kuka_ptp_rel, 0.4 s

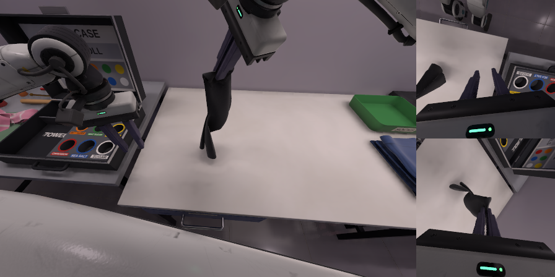R joints 99 14 -67 95 -100 91 -49, 493 60 1187, 40 34 -85, 65 54 53, 5. L joints 81 72 -70 130 -84 101 -95, 336 293 1012, 0 0 -100, -46 89 0, 36. Torso joints 399. Base. Head 12 52. Camera 143 16 1361, 60 13 -79, 21 -98 0

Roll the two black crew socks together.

R: PTP_REL {A1 1.33, A2 1.18, A3 1.94, A4 -3.49, A5 -0.91, A6 -2.18, A7 -4.45}
R: GRIP(2.6)
L: PTP_REL {A1 -0.11, A2 0.01, A3 -0.07, A4 0.02, A5 -0.13, A6 -0.11, A7 -0.01}
SET_torso({t1 0.9})
